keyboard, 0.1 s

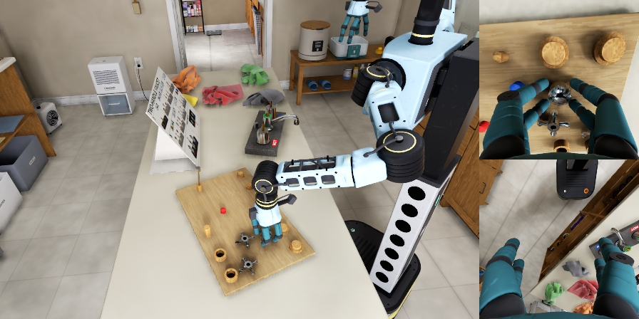R 451 398 1336, 0 100 0, -70 0 -71, 112, tips 19 -66 131, 19 66 131, -19 66 131, -19 -66 131. L 50 740 605, 0 100 1, 38 0 -93, 30, tips 19 23 131, 19 -23 131, -19 -23 131, -19 24 131. Base. Camera 767, -2 61 80, 100 4 0

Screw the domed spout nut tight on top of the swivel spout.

L> x11
